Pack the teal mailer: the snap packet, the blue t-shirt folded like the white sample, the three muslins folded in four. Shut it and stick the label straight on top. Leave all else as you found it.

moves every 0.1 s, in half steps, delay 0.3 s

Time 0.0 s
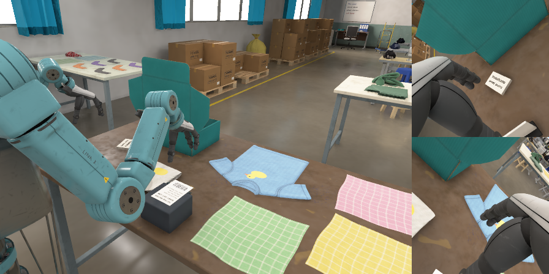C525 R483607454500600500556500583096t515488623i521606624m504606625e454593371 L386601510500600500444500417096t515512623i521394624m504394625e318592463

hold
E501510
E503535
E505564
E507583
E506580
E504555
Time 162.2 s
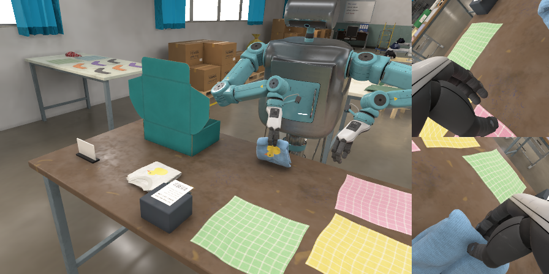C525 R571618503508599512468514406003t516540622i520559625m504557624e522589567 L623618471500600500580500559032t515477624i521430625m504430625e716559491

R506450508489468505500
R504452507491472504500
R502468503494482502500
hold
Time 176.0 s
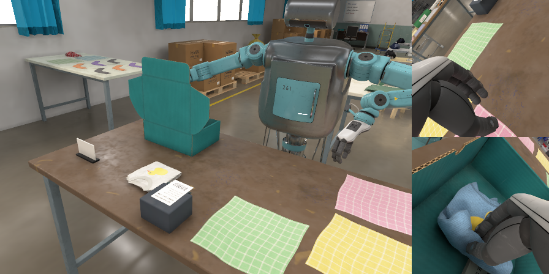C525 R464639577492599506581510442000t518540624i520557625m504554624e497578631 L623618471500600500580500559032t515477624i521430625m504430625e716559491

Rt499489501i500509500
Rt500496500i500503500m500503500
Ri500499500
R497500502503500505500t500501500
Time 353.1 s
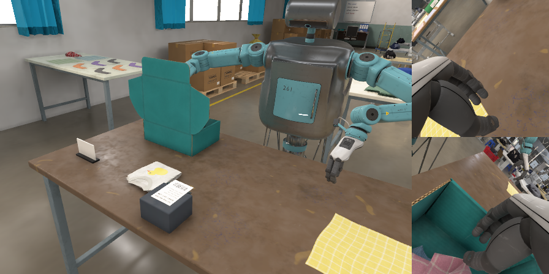C525 R494626559514599490581483443025t515527624i521567625m504567625e495564635 L610624450500600500572500570030t516476624i521430625m504431625e699569480

R456450527508510509500
R456450527508510509500
R457452526508512509500
R457452526507510510500
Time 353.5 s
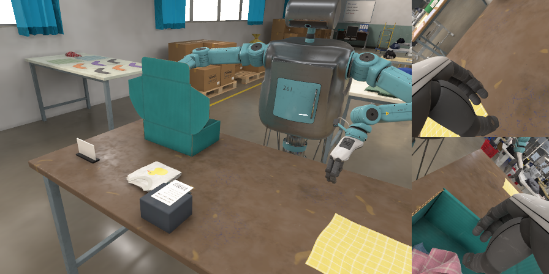C525 R487615563510599493578488439030t515524624i521569625m504569625e496559639 L610624450500600500572500570030t516476624i521430625m504431625e699569480

R460454527507510510500
R475470517
hold
hold
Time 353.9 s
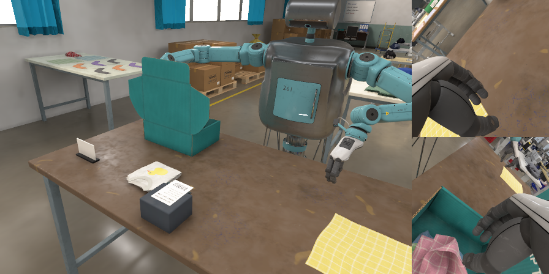C525 R478605569502600498574497433030t515524624i521569625m504569625e496555641 L610624450500600500572500570030t516476624i521430625m504431625e699569480

hold
R511528512497496502500t500498500i500503500m500503500
R522556526496492505500
R529568536494490506500i500502500m500502500
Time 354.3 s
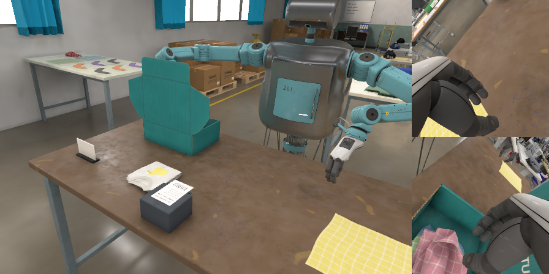C525 R474601571500600500572500431030t515524624i521569625m504569625e496554642 L610624450500600500572500570030t516476624i521430625m504431625e699569480

R528566534492490506500
R528566534492492506500
R524564532494492506500
R517554522496494505500
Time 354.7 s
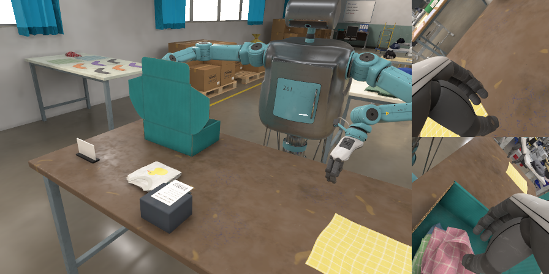C525 R478610576497600497575500434034t515523624i521572625m504572625e499553647 L610624450500600500572500570030t516476624i521430625m504431625e699569480

R508546509499498503500
R506540501501500502500
R503540501502500503500
R504540502
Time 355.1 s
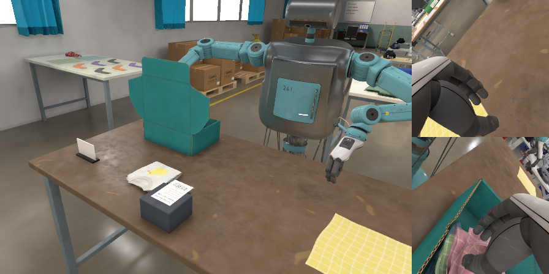C525 R483623582493599492579501438034t515522624i521572625m504572625e502550652 L610624450500600500572500570030t516476624i521430625m504431625e699569480

R503536501501500502500
R499524491499500503500
R492508481499502506500
R492498477496502505500
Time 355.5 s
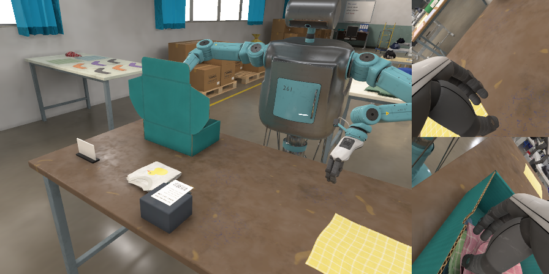C525 R484632582491599493579503438034t515522624i521572625m504572625e501552651 L610624450500600500572500570030t516476624i521430625m504431625e699569480

R492498477496500505500
R492500477496500505500
R490498475494500506500
R491498472493500507500
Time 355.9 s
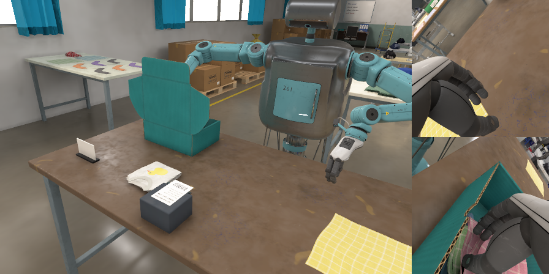C525 R483635579489599492578504438034t515522624i521572625m504572625e500554649 L610624450500600500572500570030t516476624i521430625m504431625e699569480

R493496471493500507500
R491496470493500507500
R491496470493500507500
R491496470491500508500
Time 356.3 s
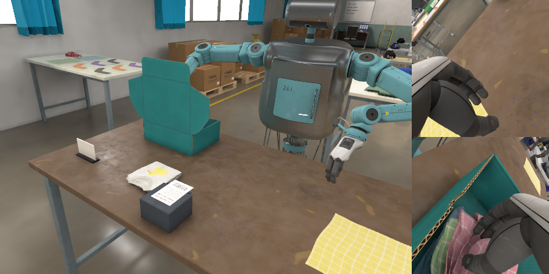C525 R480635574484598488578505438034t515522624i521572625m504572625e499556647 L610624450500600500572500570030t516476624i521430625m504431625e699569480

R491496470491502508500
R493496471493500507500
R492498474493500507500
R493500476493500507500
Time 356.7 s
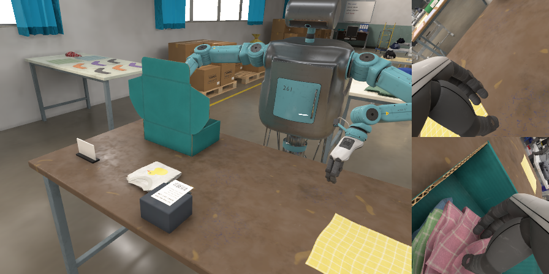C525 R478634567479596483578506437034t515522624i521572625m504572625e498558645 L610624450500600500572500570030t516476624i521430625m504431625e699569480

R493500476493500507500
R493500476493500507500
R492498474493502507500
R493500476494502506500
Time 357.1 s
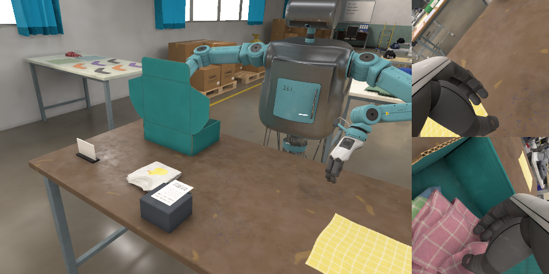C525 R477633561474594478577507437034t515522624i521572625m504572625e497559643 L610624450500600500572500570030t516476624i521430625m504431625e699569480

R494496477494500506500
R497478492494498499500
R501460509497496492500
R503450519499496488500
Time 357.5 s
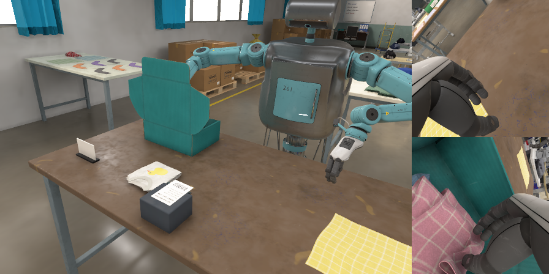C525 R475633555469591474576508436034t515522624i521572625m504572625e497561641 L610624450500600500572500570030t516476624i521430625m504431625e699569480

R503448522500496486500t500502500i500498500m500497500
R497442528506500484500t501504500i500497500m500498500
R490436538515506483500t500502500i500498500m500498500
R487434545522510483500t500503500i500498500
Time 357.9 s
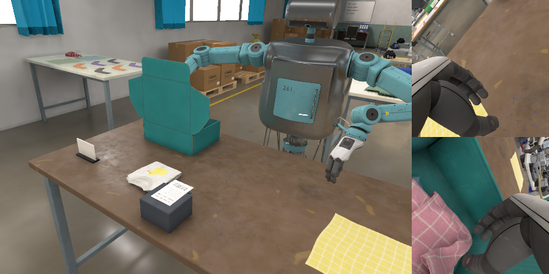C525 R475626556473592471578503437034t515522624i521572625m504572625e497559643 L610624450500600500572500570030t516476624i521430625m504431625e699569480

R488434547522510483500t500499500i500499500
R487432545521510481500i501500500
R489438541519508482500i500501500
R494462526512506489500
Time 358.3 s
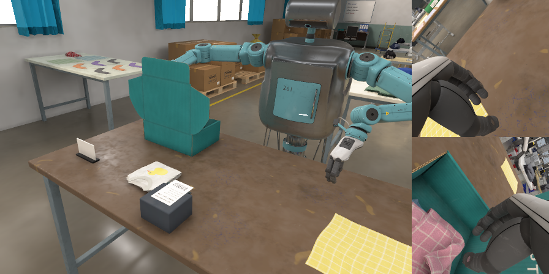C525 R474613564484597480576500435029t515525624i521569625m504570625e498555645 L610624450500600500572500570030t516476624i521430625m504431625e699569480

R497488509505502497500
hold
hold
R509530499497496502500t500502500i500497500m500497500
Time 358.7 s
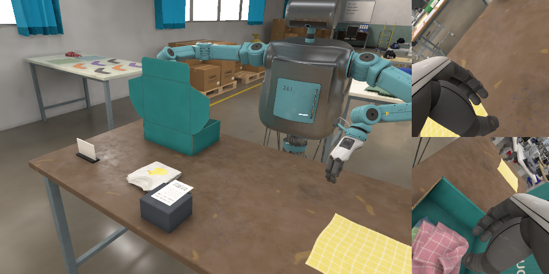C525 R472601573494600493572500430030t515524624i521569625m504569625e498553646 L610624450500600500572500570030t516476624i521430625m504431625e699569480

R517560500495492503500t500504500i500495500m500495500
R521576503494490506500i500495500m500495500
R519576504494490506500t500504500i500495500m500495500
R521574503493490504500t500503500
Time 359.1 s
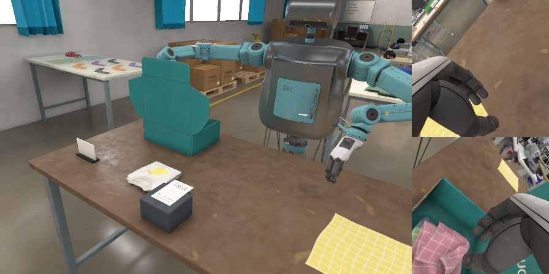C525 R473603573494600493573500431030t515525624i521569625m504569625e498553646 L610624450500600500572500570030t516476624i521430625m504431625e699569480

R520572501493492504500t500503500
R513564501496496505500t500501500i500498500
R504556499497498507500t500505499i500495499m500497499
R500552500498500508500t500499500i500499500m500499500
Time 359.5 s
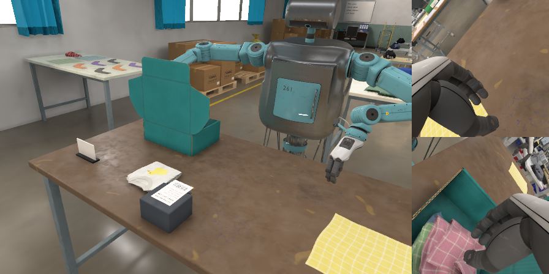C525 R477619573491599488577500437019t515529624i521563626m504563625e499554647 L610624450500600500572500570030t516476624i521430625m504431625e699569480

R499546498500502507500t500503499i500498499m500499499
R491528494497502507500t500499500i500502500m500501500
R482508491494500506500
R478498489493500507500t500499501
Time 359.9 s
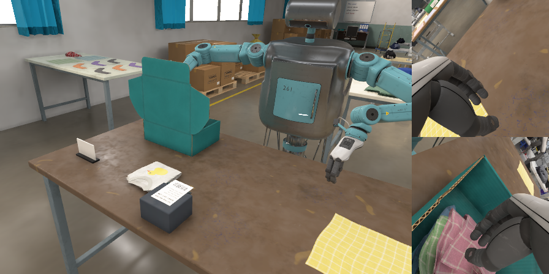C525 R478632573486598486579502438013t515532624i521559625m504561625e499556647 L610624450500600500572500570030t516476624i521430625m504431625e699569480

R477496487493500507500t500500501
R478498489494500509500
R477498487494500509500
R474494486493502507500
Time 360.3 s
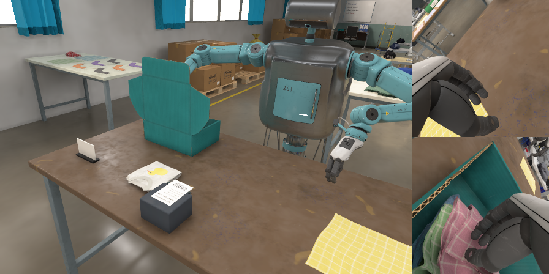C525 R475635571482597483578504438015t515532624i521561625m504561625e498558645 L610624450500600500572500570030t516476624i521430625m504431625e699569480

R470492484493502507500
R470492484492500510500
R472492483492500510500
R473494485493502507500
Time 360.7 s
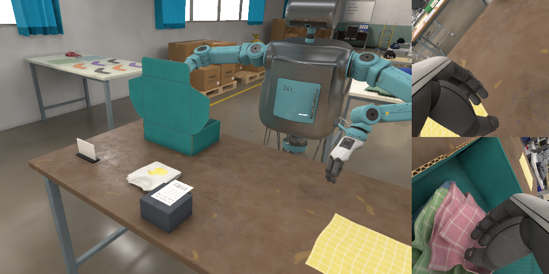C525 R470634568476595478578505437014t515532624i521561625m504561625e498559644 L610624450500600500572500570030t516476624i521430625m504431625e699569480

R477496487494502506500
R478498489494500506500
R478500489494500506500
R478500489494500506500
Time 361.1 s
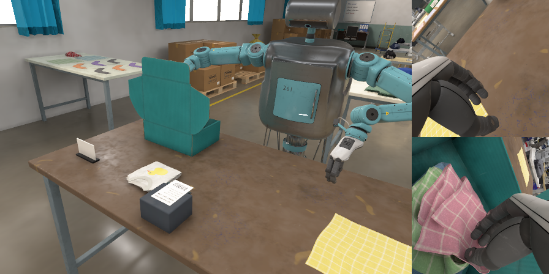C525 R463633565470592473577506436014t515532624i521561625m504561625e497561642 L610624450500600500572500570030t516476624i521430625m504431625e699569480

R482496491494500506500
R496478501496498498500
R510462510497496492500
R513454515499496488500
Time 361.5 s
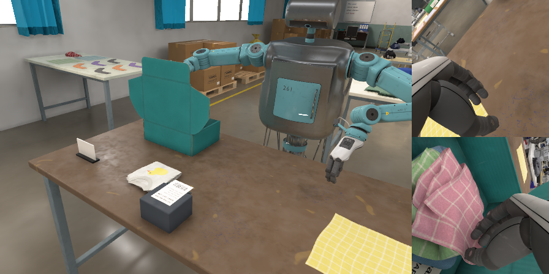C525 R458632562466589470576507436014t515532624i521561625m504561625e497563640 L610624450500600500572500570030t516476624i521430625m504431625e699569480

R516452516501496487500t500497500i500503500m500503500
R521444520509502484500t500492500i500508500m500508500
R524436525518506480500
R528432527524508479500t500495500
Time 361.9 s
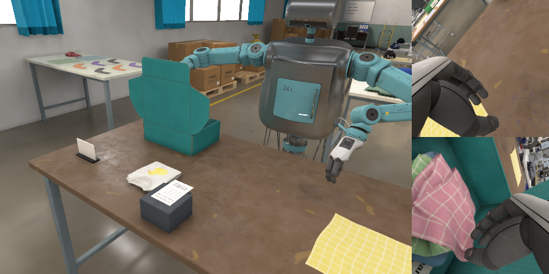C525 R459626563470590467578503437014t515532624i521561625m504561625e497560642 L610624450500600500572500570030t516476624i521430625m504431625e699569480

R528434527524510479500
R526434528524510479500
R525438526523508480500
R516462516515504487500
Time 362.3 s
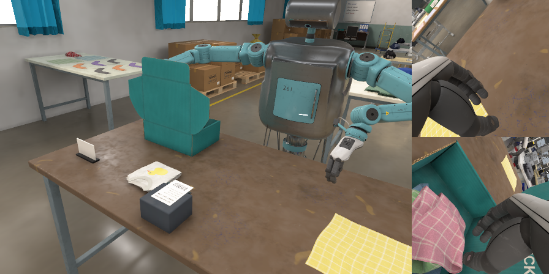C525 R465613568482596478576500435029t515525624i521569625m504569625e498556645 L610624450500600500572500570030t516476624i521430625m504431625e699569480

R506486506506502494500
hold
hold
L496510466498494501500t500501500m500499500
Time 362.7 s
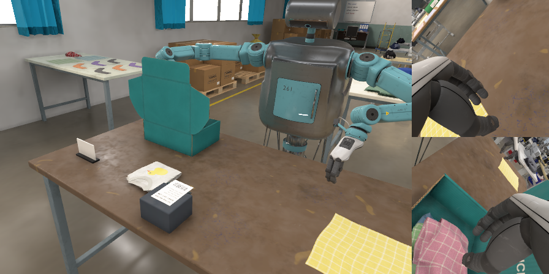C525 R470601574493600494572501431030t515524624i521569625m504569625e498553645 L610624450500600500572500570030t516476624i521430625m504431625e699569480

L492522431495488503500
L489530416494486506500
L489528416494486506500
L490526417493486504500
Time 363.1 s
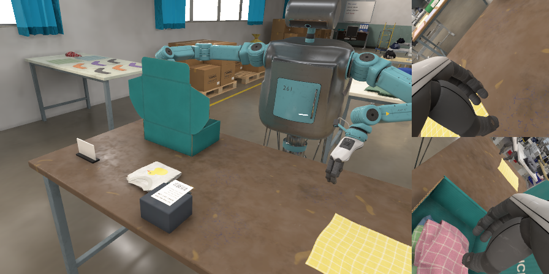C525 R470601574494600494572500431030t515524624i521569625m504569625e498553645 L610625448500600499571501571031t516476624i521430625m504430625e698569480

L487526417493486504500
L487528417493486504500
L489530420493486504500
L490532442
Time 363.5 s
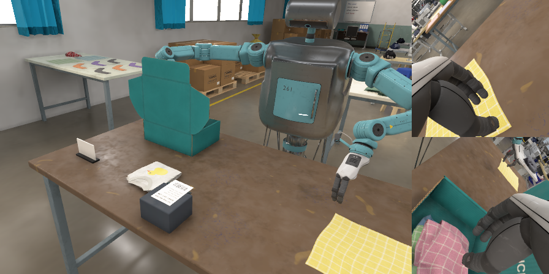C525 R470601574494600494572500431030t515524624i521569625m504569625e498553645 L607631430496600496563506578032t515477624i521430625m504430625e691573478

L488536467e463510496
L487538480
L488536482
L492530488
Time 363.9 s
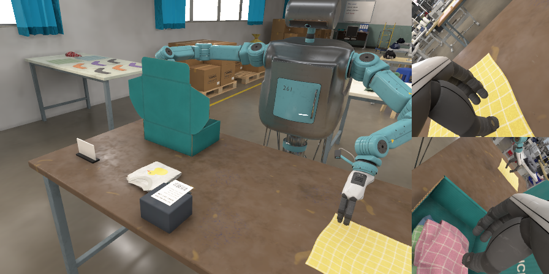C525 R470601574494600494572500431030t515524624i521569625m504569625e498553645 L605638414494600492556510582032t515477624i521430625m504430625e681578476

L498520497
L500510500
hold
hold
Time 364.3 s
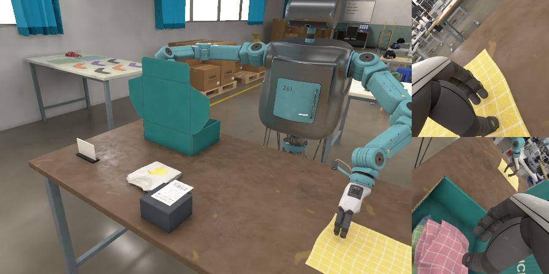C525 R470601574494600494572500431030t515524624i521569625m504569625e498553645 L602645410494600492556510582032t515477624i521430625m504430625e675580476

Lt499500500
L499502503
L495502511
L491500523t500500501
L483500543
